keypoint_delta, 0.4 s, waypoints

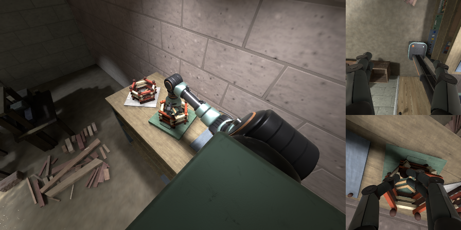R 4 635 539, 0 100 0, -96 0 29, 13, tips 0 -16 145, 12 14 146, -12 13 146. L -480 241 -95, 0 100 0, 71 0 71, 126, tips 0 75 145, 12 -74 147, -12 -74 147. Base. Head -45 50. Camera 1683, 0 77 64, 100 0 0

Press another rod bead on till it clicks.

R500510500489500503511500497t500505500i500494500m500493500 L500500500 B500500500 E501500
